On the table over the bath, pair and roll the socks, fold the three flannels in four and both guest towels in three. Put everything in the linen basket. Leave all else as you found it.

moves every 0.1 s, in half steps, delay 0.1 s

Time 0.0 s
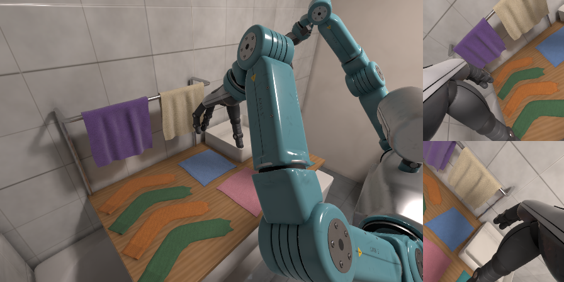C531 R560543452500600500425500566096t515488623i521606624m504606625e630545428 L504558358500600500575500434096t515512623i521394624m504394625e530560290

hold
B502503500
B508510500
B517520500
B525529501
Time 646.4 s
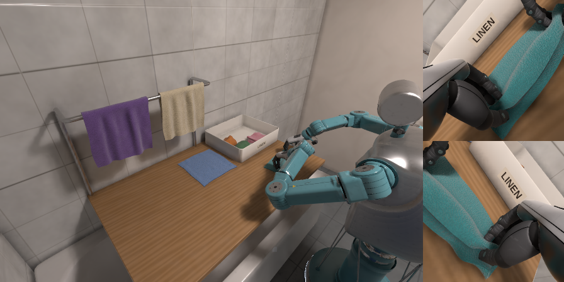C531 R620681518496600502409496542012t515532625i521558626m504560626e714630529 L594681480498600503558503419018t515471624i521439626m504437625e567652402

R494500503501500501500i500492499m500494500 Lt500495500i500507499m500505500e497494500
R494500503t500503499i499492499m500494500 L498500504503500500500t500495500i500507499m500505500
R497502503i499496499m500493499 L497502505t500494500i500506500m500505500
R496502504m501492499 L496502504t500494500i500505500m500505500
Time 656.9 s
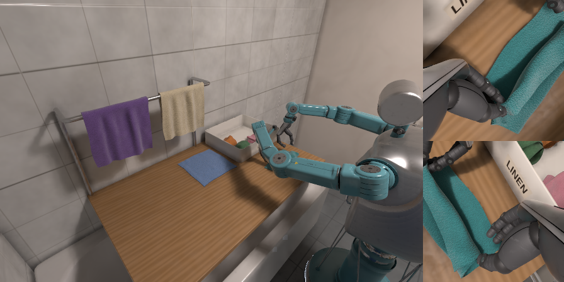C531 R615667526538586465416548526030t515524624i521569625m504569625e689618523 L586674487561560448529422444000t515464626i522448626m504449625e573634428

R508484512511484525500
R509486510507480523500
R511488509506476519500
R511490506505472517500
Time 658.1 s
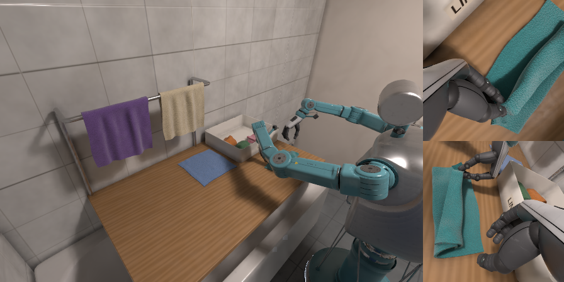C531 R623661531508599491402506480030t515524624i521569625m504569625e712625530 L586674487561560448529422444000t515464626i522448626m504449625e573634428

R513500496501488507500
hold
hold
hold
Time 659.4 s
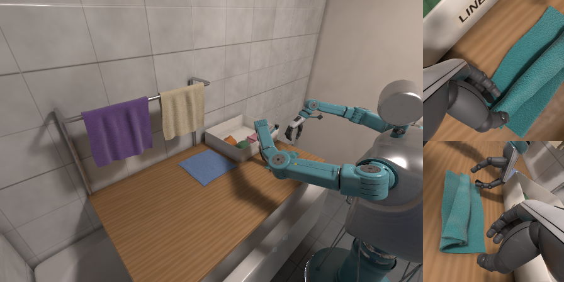C531 R625661530504600492404502473030t515524624i521569625m504569625e715625530 L584672489555569452535429439030t515475624i521430625m504431625e571634425

hold
hold
hold
L494494500505502503500
L489488502512504508500
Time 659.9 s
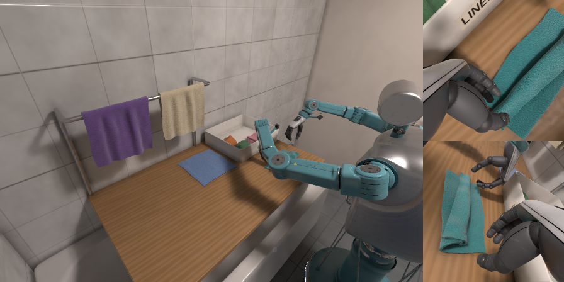C531 R625661530504600492404502473030t515524624i521569625m504569625e715625530 L584672489554570453536430438030t515476624i521430625m504431625e571634424

L484480503519508512500
L480476502522510515500
L479476500525510516500
L480478499526512517500
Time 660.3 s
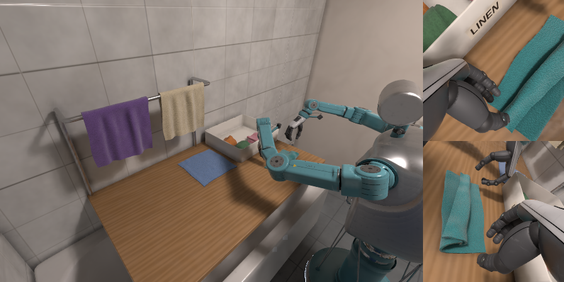C531 R625661530504600492404502473030t515524624i521569625m504569625e715625530 L580668490545581461538444427030t515476624i521430625m504431625e567633419

L485480495526512517500
L488484489525514516500
L491488487522520513500
L492490485518526508500
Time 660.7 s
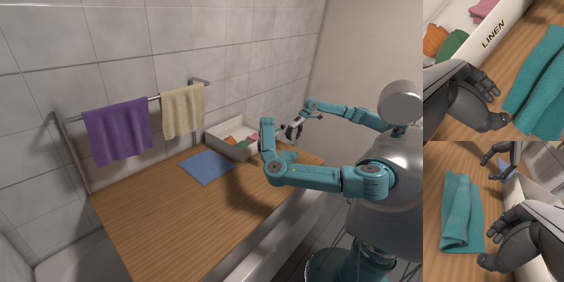C531 R625661530504600492404502473030t515524624i521569625m504569625e715625530 L576665489531591474535463414030t515476624i521430625m504431625e562634410

L494490484517528507500e485498465
L495492483515528505500
L495492480515528505500
L497494479517530507500
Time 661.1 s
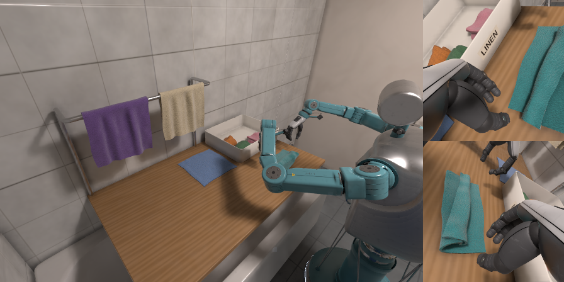C531 R625661530504600492404502473030t515524624i521569625m504569625e715625530 L574663486521596480518476405030t515476624i521430625m504431625e560635403

L499492474517530507500
L502494472515530505500
L503496470515528505500
L505498469515528505500
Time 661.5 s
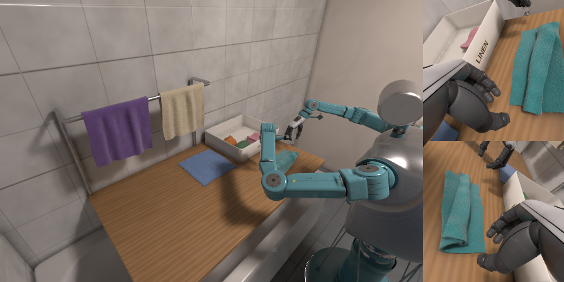C531 R625661530504600492404502473030t515524624i521569625m504569625e715625530 L574662480513599489497489401030t515476624i521430625m504431625e558637394

L506496471514526506500
L507498472512522505500
L507500478508518503500
L505500485505512503500
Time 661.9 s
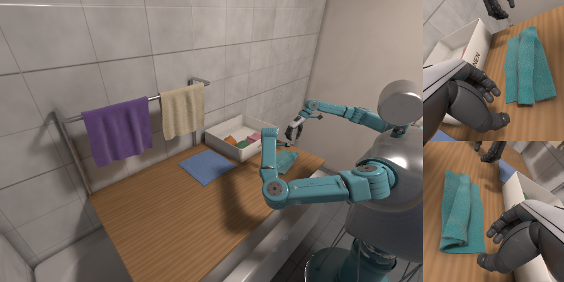C531 R625661530504600492404502473030t515524624i521569625m504569625e715625530 L575661474507600497479499402030t515476624i521430625m504431625e557638386

L503500492
L500500497501502499500
hold
L500500500500500500500
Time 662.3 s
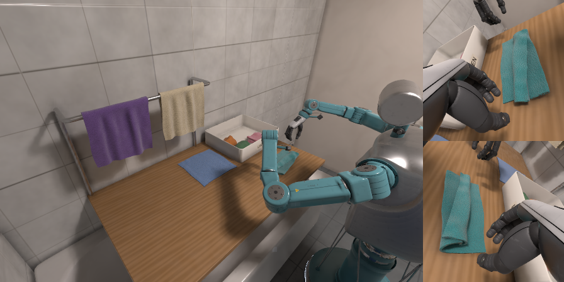C531 R625661530504600492404502473030t515524624i521569625m504569625e715625530 L575661473506600499475501403030t515476624i521430625m504431625e557638384

L500500500
L501500501t500503500i500497500m500497500
R501500501500498500500 L505500503503496500500t500509500i500492500m500491500
R504498502501496501500 L511500506507490502500t500514500i500487500m500486500
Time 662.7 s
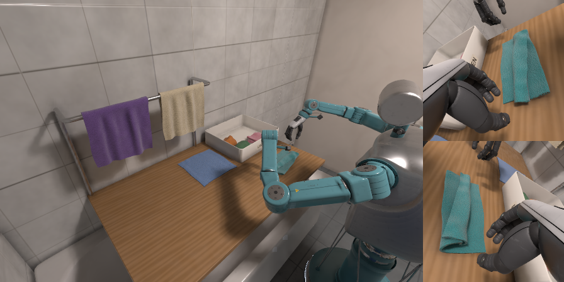C531 R625661530504600492404502473030t515524624i521569625m504569625e715625530 L576661473506600500476501403037t515479624i522427625m504427625e557638384

R508498503501496504500 L518502508510484502500t500516500i500484500m500484500
R511498506501494504500 L523504511511482503500t500517500i500483500m500484500
R512498508501494504500 L523506511513480502500
R514498509501494507500 L522506513515478502500
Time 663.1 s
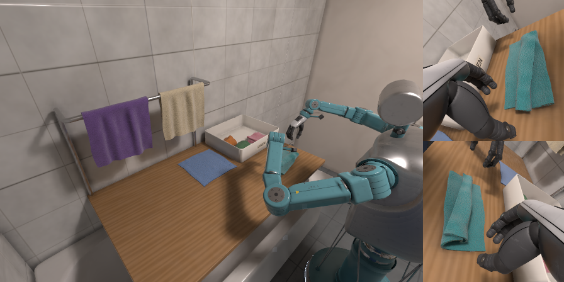C531 R627661531501600493405499469030t515524624i521569625m504569625e717625530 L580662476504600508489509401077t515499625i522407626m504408625e558640382

R515498508501492507500 L519508512515478502500
R516498509501492504500 L519510512514478504500
R518498511501494504500 L518512511514478504500
R519498512503494506500 L515514508514478504500
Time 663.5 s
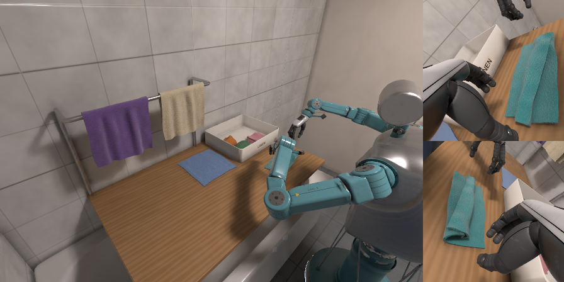C531 R631660533497600494407495464030t515524624i521569625m504569625e721626531 L584664479499598519505519402080t515501624i522406625m504406625e559645382

R520498514501492507500 L512516508515480502500
R519500512500492506500 L512516508515480502500
R520500514501492504500 L510518505514478504500
R522500515501492504500 L505520503514478504500
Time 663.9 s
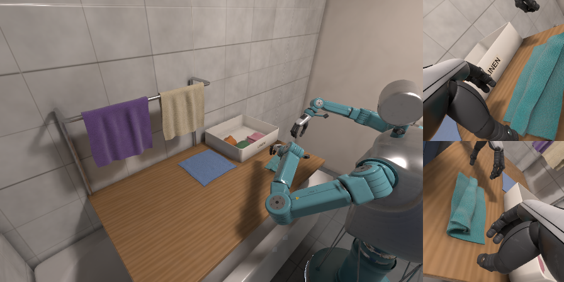C531 R635660536493600495409492458030t515524624i521569625m504569625e725627530 L586667481493595529520530407080t515501624i522405625m504406625e562651382

R525500516500492506500 L504522502514478504500
R525500516500492506500 L503526503511478503500e518530500
R523500517500490506500 L500530503508482503500e516526499
R520500514498490504500 L496532504505488503500
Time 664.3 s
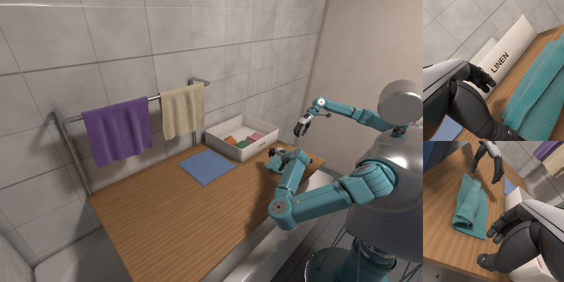C531 R640660540489599494413488453030t515524624i521569625m504569625e729628530 L586672482486592536533539414080t515501624i522405625m504406625e566658381

R515500511 L496528504504492502500
R509500508499496501500 L497518503503494500500
R505500503 L499508501
hold
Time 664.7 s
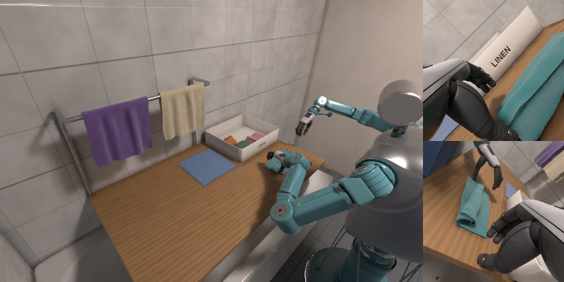C531 R642660541488599493415486450030t515524624i521569625m504569625e730629530 L586677482484591537537541416080t515501624i522405625m504406625e568661381

hold
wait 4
L499500501
hold
hold
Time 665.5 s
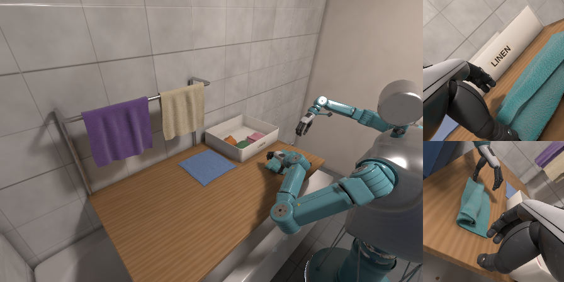C531 R642660541488599493415486450030t515524624i521569625m504569625e730629530 L585676482484591537537541416080t515501624i522405625m504406625e568661381

hold
L497500503
L494500505
L491500511
L489500512
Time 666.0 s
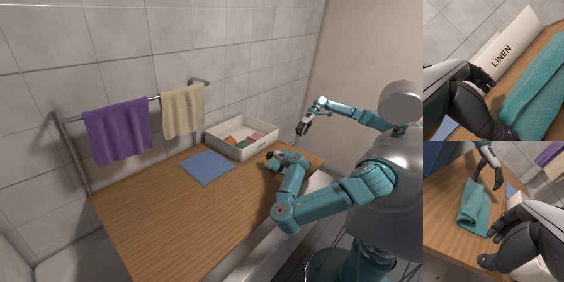C531 R642660541488599493415486450030t515524624i521569625m504569625e730629530 L584676484484591537537541416080t515501624i522405625m504406625e568661382

L489500515
L489500515
L491498516500502500500
L492496518500504500500
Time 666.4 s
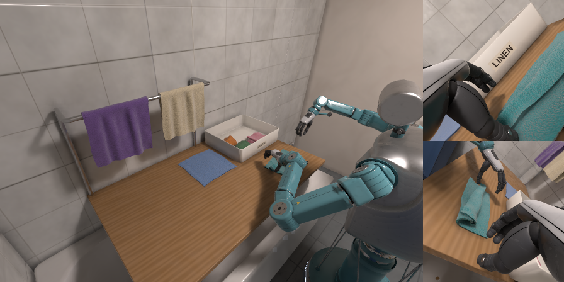C531 R642660541488599493415486450030t515524624i521569625m504569625e730629530 L582676487484591537536540416080t515501624i522405625m504406625e568660384

L492494518500504500500
L492494518500504500500
L495494518500506500500
L495494518497506500500
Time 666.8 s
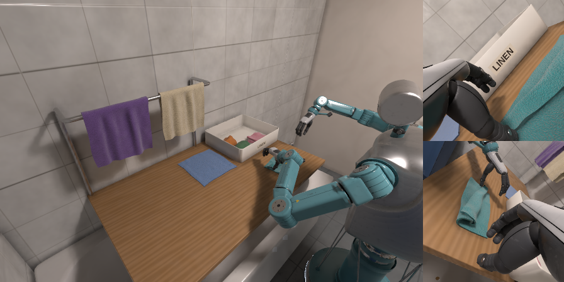C531 R642660541488599493415486450030t515524624i521569625m504569625e730629530 L580675491486592538533540415080t515501624i522405625m504406625e567659386

L495496518496506498500
L493496519497506500500
L496498520497508500500
L496500520499510499500
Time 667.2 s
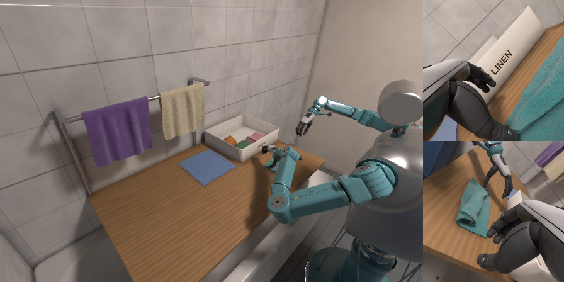C531 R642660541488599493415486450030t515524624i521569625m504569625e730629530 L580674495488593536529538412080t515501624i522405625m504406625e566657390

L499502520499512499500
L503500519500514500500
L505498517500512500500
L504500513500510500500
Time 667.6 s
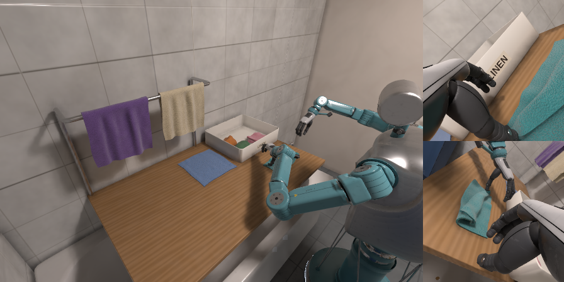C531 R642660541488599493415486450030t515524624i521569625m504569625e730629530 L580674499491593536521537410080t515501624i522405625m504406625e566655392

L504500510501508499500t501499500
L502500509500506500500
L501500504
hold
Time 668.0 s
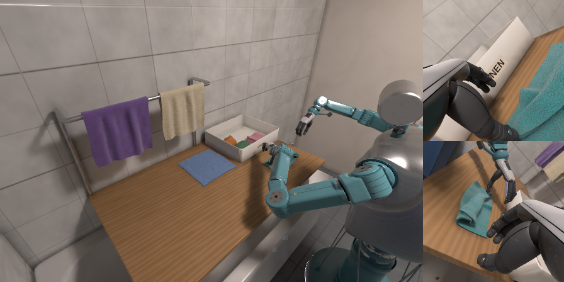C531 R642660541488599493415486450030t515524624i521569625m504569625e730629530 L581674501493593536517537409080t515500624i522405625m504406625e565655393

hold
hold
L499494501t500494500i500505500m500506500
L497488505t500489500i500511500m500511500
L495480507t499488500i500512500m500512500e492482509
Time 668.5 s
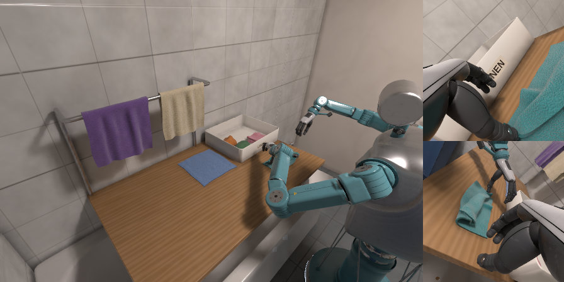C531 R642660541488599493415486450030t515524624i521569625m504569625e730629530 L580673501493593536517537409068t516495624i522411625m504412625e565654394

L494474508497502500500t499489500i500512500m500512500
L494470505487508498500t500498500i500501500m500501500
L496470504480514496500t500494500i499503500m500502500
L497472494480520499500t500498500i500504500m500503500
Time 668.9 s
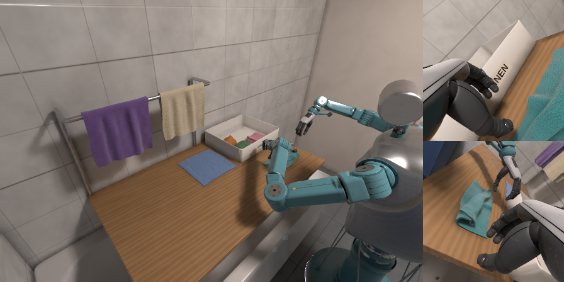C531 R642660541488599493415486450030t515524624i521569625m504569625e730629530 L579667502496596529513529405052t515486625i521419626m504420625e562647398

L498478483483522499500t500496500
L496484474486520499500t500497500m500502500
L497488473489516499500t500499500
L497492470492512500500
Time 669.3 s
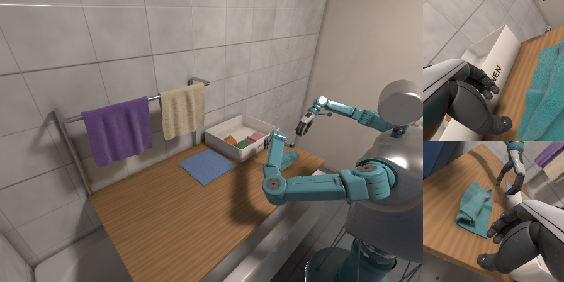C531 R642660541488599493415486450030t515524624i521569625m504569625e730629530 L579664497500598519498519402044t515482625i521424626m504423625e560641397

L499494469493510501500
L499496469493510501500
L499498469494510500500
L500498467494508500500
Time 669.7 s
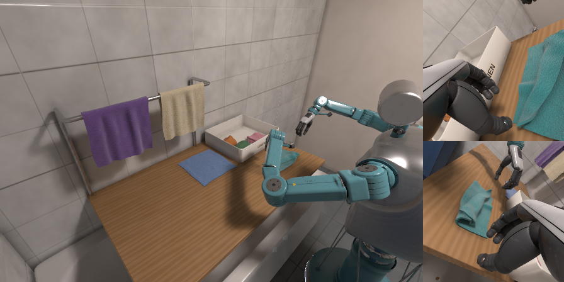C531 R642660541488599493415486450030t515524624i521569625m504569625e730629530 L579663490500599514491514401044t515483625i521424626m504423625e558639392

L502498469494508500500
L500498470494508500500
L499498469494506500500
L500500467494506500500
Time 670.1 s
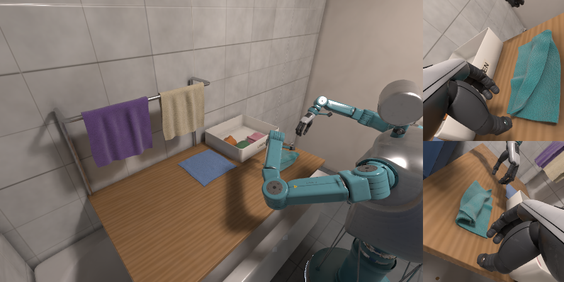C531 R642660541488599493415486450030t515524624i521569625m504569625e730629530 L579662483501599511486511402044t515483625i521424626m504423625e557638387

L502500469494506500500
L502500472497506500500
L500500476497504500500
L500500482497504500500
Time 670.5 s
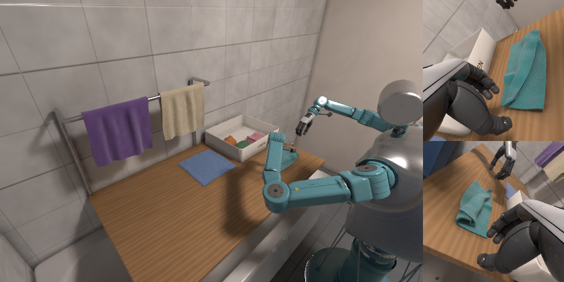C531 R642660541488599493415486450030t515524624i521569625m504569625e730629530 L579662477501600508482508402044t515483625i521424626m504423625e556637383

L501500489
L499500493
hold
hold
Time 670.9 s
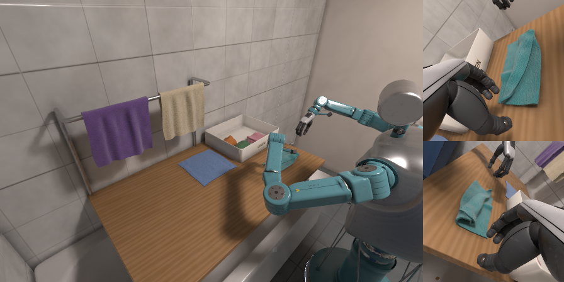C531 R642660541488599493415486450030t515524624i521569625m504569625e730629530 L579662475501600507481507402044t515483625i521424626m504423625e556636381

hold
L501502510499496501500
L502502523497490500500
L500506533497482500500
L501510540497478500500
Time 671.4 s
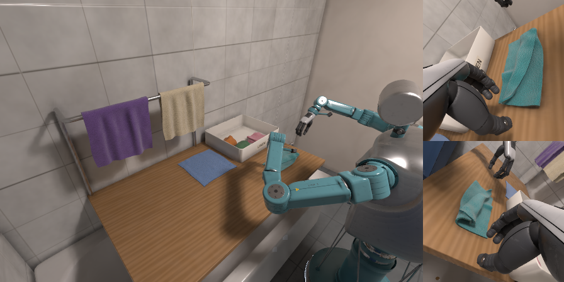C531 R642660541488599493415486450030t515524624i521569625m504569625e730629530 L579663478501600506486506401044t515483625i521424626m504423625e557637386

L500516543497474500500
L500520543497470500500
L502526538499468501500
L503530530499468501500
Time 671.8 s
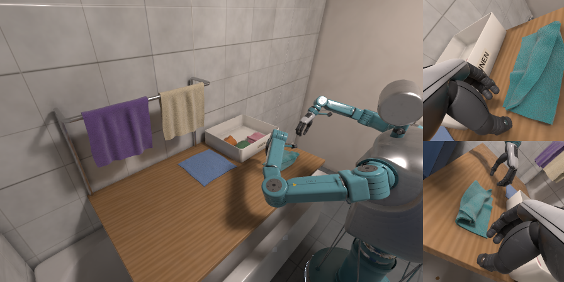C531 R642660541488599493415486450030t515524624i521569625m504569625e730629530 L579667487500600503506503400044t515483625i521424626m504423625e559639395

L503536519497472500500
L502540511497482500500
L501540504499492501500e505512503
L501536501
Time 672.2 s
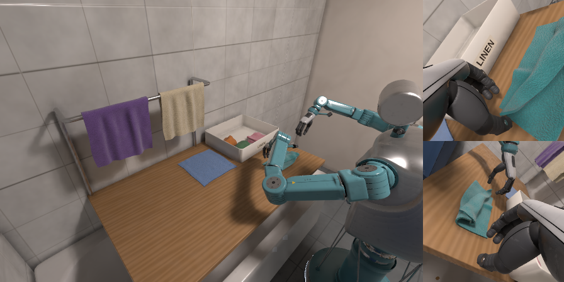C531 R642660541488599493415486450030t515524624i521569625m504569625e730629530 L580675491500600501523501403044t515483625i521424626m504423625e561643399

L500528500
L501520501
L500510500
hold
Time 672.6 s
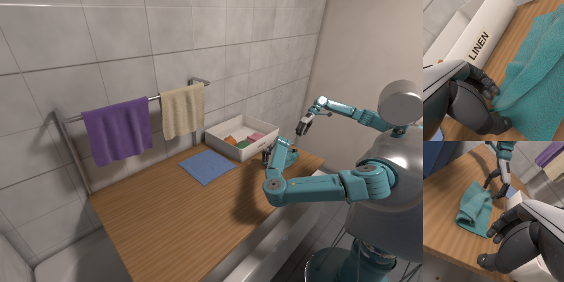C531 R642660541488599493415486450030t515524624i521569625m504569625e730629530 L580680491499600502523502403044t515483625i521424626m504423625e562645398

hold
hold
Lt500495500i500506500m500505500
hold
Lt500495500i500506500m500505500
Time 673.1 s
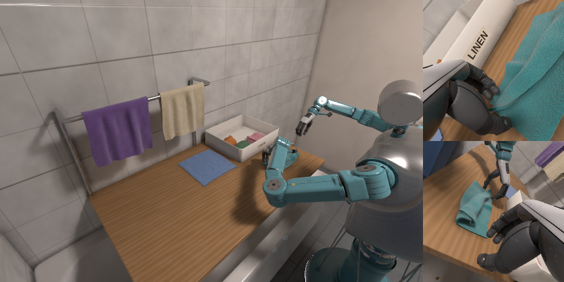C531 R642660541488599493415486450030t515524624i521569625m504569625e730629530 L580680491499600502523502403039t515481625i521427626m504426625e562645398

Lt500495500i500506500m500505500
Lt500496500i500506500m500505500
Lt500495500i500506500m500505500
Lt500495500i500506500m500505500
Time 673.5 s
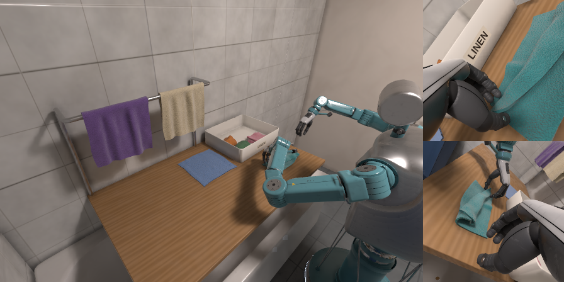C531 R642660541488599493415486450030t515524624i521569625m504569625e730629530 L580680491499600502523502403027t515475625i521435626m504432625e562645398

Lt500495500i500506500m500505500
Lt500495500i500506500m500505500
Lt500495500i500506500m500505500
Lt500495500i500507500m500505500
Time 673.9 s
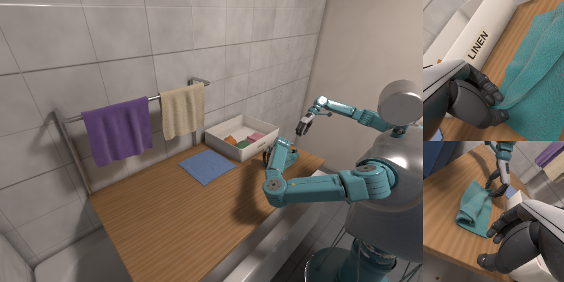C531 R642660541488599493415486450030t515524624i521569625m504569625e730629530 L580680491499600502523502403014t515469625i522442626m504439625e562645398

Lt500495500i500507500m500505500
Lt500494500i500507499m500505500
Lt500494500i499507498m500505500
Lt500494499m500506499
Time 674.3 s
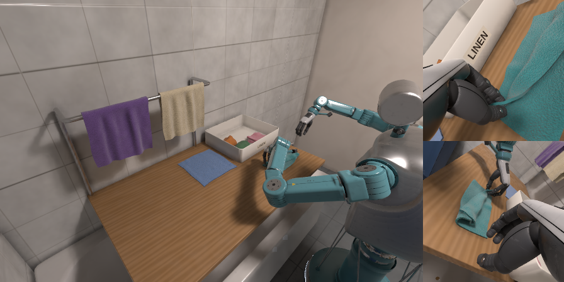C531 R642660541488599493415486450030t515524624i521569625m504569625e730629530 L580680491499600502523502403002t515464625i522448626m504445626e562645398

Lt500492499m500506499
Lt500496499i500503499m500505500
Lt500495499m500501500
Lt500490497i499507497m500502498
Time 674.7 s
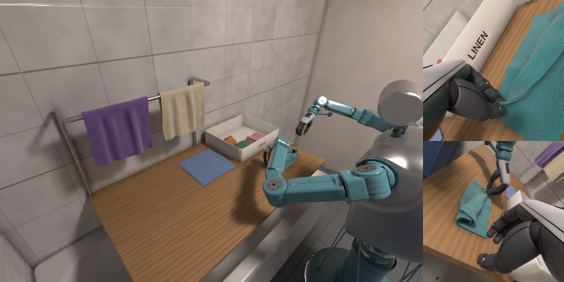C531 R642660541488599493415486450030t515524624i521569625m504569625e730629530 L580680491499600502523502403000t515463626i522448626m504449626e562645398

Lt501486496i499509497m501503498
Lt501486495i499510496
hold
Lm500504498
hold
Lt500486496
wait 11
L500494500499498499500
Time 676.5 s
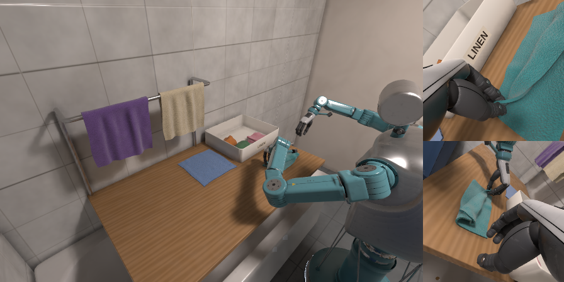C531 R642660541488599493415486450030t515524624i521569625m504569625e730629530 L580680491499600502523502403000t516462625i523448626m504449625e562645398

L501486499
L500480497499500496500
L500476497
L500472497497500497500
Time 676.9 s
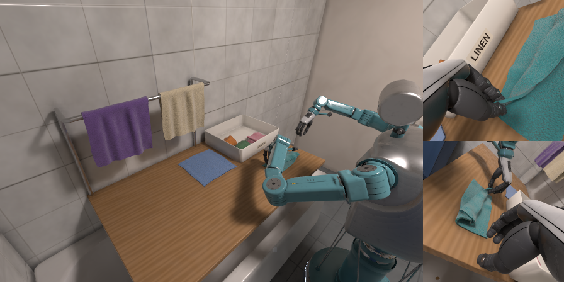C531 R642660541488599493415486450030t515524624i521569625m504569625e730629530 L580676490502600501524500403000t516462625i523448626m504449625e561643398

L501470499496500496500
L501470499495500494500
L501470499495500494500
L501470499493500493500
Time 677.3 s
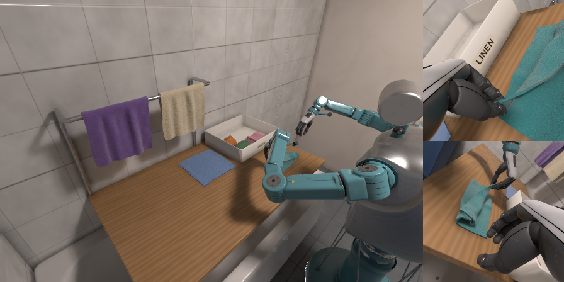C531 R642660541488599493415486450030t515524624i521569625m504569625e730629530 L580670490505600497524496403000t516462625i523448626m504449625e560640401

L503470500493500493500
L503474500493500493500
L503478500495500494500
L503484500496500496500
